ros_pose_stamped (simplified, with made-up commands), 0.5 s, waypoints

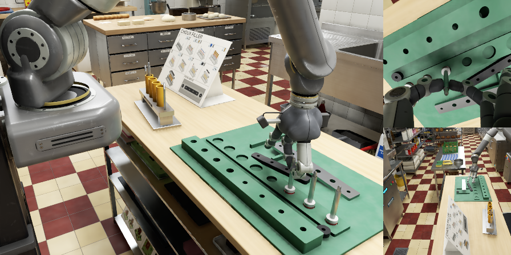R 551 -180 922, 0 0 -100, 46 89 0, 7, tips 0 -18 157, 30 118 162, 0 12 159, -30 122 159. Base. Camera -19 -650 1375, 46 78 -44, 86 -51 0
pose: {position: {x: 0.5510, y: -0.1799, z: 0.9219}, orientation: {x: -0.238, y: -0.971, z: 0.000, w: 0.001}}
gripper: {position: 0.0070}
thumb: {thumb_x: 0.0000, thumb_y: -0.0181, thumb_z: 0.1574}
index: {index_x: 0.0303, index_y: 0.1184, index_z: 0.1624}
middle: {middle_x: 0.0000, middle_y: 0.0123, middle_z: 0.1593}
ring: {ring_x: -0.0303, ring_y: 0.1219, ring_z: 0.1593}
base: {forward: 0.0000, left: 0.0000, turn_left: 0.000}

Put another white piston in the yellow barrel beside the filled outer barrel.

pose: {position: {x: 0.5512, y: -0.1800, z: 0.9402}, orientation: {x: -0.238, y: -0.971, z: 0.000, w: 0.001}}
gripper: {position: 0.0000}
thumb: {thumb_x: 0.0000, thumb_y: -0.0066, thumb_z: 0.1513}
index: {index_x: 0.0303, index_y: 0.1078, index_z: 0.1701}
middle: {middle_x: 0.0000, middle_y: -0.0047, middle_z: 0.1493}
ring: {ring_x: -0.0303, ring_y: 0.1073, ring_z: 0.1701}
